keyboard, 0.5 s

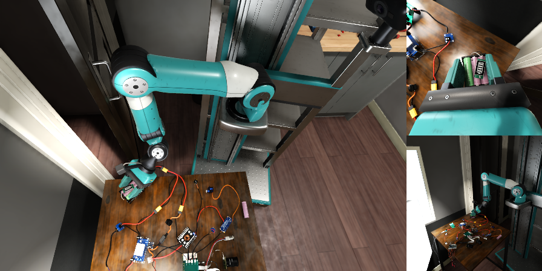R -214 738 220, -56 60 -57, -73 -4 68, 45. Camera 1462, 6 85 53, 100 -7 0

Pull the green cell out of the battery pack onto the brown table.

> a2 r1 w1 k3 l3 x7
